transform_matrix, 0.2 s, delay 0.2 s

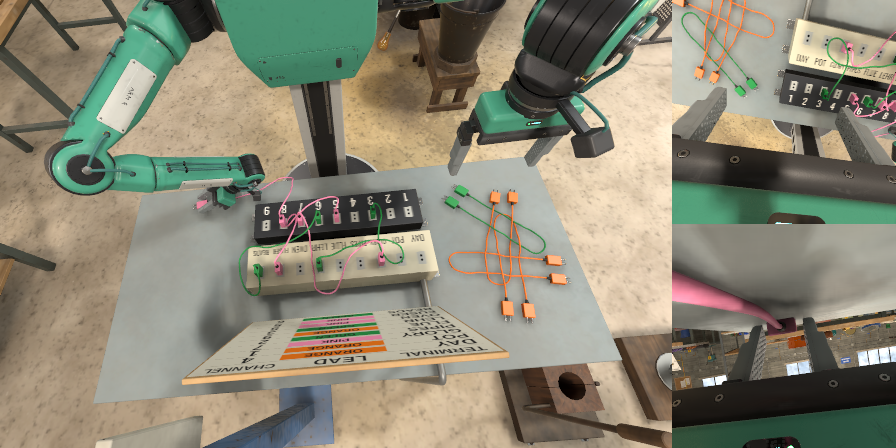R 300 -384 16, 12 -86 -49, 99 14 0, 38. L 544 278 416, 0 0 -100, 0 -100 0, 110. Camera 818 36 818, -44 -2 -90, 9 99 -7
right matrix: -0.065 0.991 0.120 0.300 0.489 0.136 -0.861 -0.384 -0.870 0.002 -0.493 0.016; gripper: 0.038
left matrix: 1.000 0.000 -0.002 0.544 0.000 -1.000 -0.001 0.278 -0.002 0.001 -1.000 0.416; gripper: 0.110

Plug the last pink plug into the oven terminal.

right matrix: -0.065 0.991 0.118 0.301 0.490 0.135 -0.861 -0.384 -0.869 0.002 -0.494 0.014; gripper: 0.000
left matrix: 1.000 0.000 -0.001 0.544 0.000 -1.000 -0.001 0.278 -0.001 0.001 -1.000 0.416
